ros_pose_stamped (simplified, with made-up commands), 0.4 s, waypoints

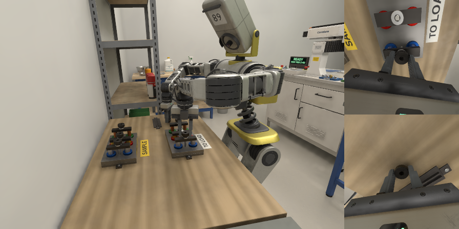R 354 -271 18, 0 0 -100, 50 86 0, 33. L 329 103 96, 0 0 -100, -94 33 0, 33. Base. Camera 494 814 440, -14 -93 -33, -99 17 -4
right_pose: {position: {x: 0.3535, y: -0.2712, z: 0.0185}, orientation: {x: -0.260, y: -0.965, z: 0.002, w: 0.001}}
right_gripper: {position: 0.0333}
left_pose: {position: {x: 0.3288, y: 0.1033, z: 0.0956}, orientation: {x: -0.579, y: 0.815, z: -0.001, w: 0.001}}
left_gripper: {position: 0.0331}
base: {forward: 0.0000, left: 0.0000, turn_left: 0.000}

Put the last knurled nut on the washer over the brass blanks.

right_pose: {position: {x: 0.3536, y: -0.2711, z: 0.0185}, orientation: {x: -0.261, y: -0.965, z: 0.001, w: 0.000}}
right_gripper: {position: 0.0233}
left_pose: {position: {x: 0.3289, y: 0.1033, z: 0.0957}, orientation: {x: -0.161, y: 0.987, z: -0.001, w: 0.000}}
left_gripper: {position: 0.0001}
base: {forward: -0.0001, left: 0.0000, turn_left: 0.000}
